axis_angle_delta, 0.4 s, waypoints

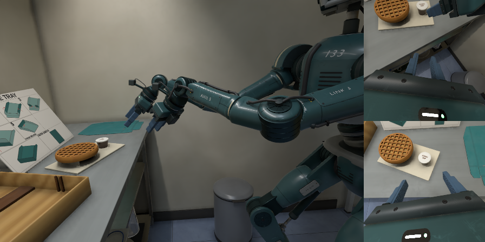R 749 -281 924, 71 -4 -71, 7 -99 13, 90. L 638 -132 919, 56 -42 -71, -70 -70 -13, 30. Base. Camera 604 638 1147, -9 -96 -26, -99 11 -6

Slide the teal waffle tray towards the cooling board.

right position: 0.0 0.0 0.0
left position: 0.0 0.0 -0.1
base: 12.8 -1.4 -7.3
